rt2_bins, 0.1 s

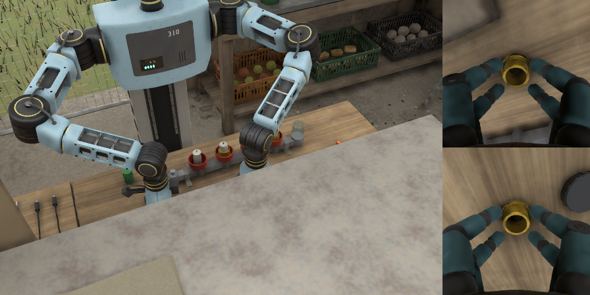R 481 -141 838, 0 0 -100, -97 26 0, 31, tips 18 -24 131, 19 23 131, -19 23 131, -19 -23 131. L 512 121 838, 0 0 -100, -38 -92 0, 30, tips 19 23 131, 19 -23 131, -19 -23 131, -19 23 131. Base. Camera 1196 -219 1783, -67 24 -70, 37 93 -3

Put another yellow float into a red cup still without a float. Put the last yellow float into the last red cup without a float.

0 128 128 128 128 128 128 186 128 128 128 128 128 128 128 128 128 128 128 128 128 128 128 128 128 128 186 128 128 128 128 128 128 128 128 128 128 128 128 128 128 128
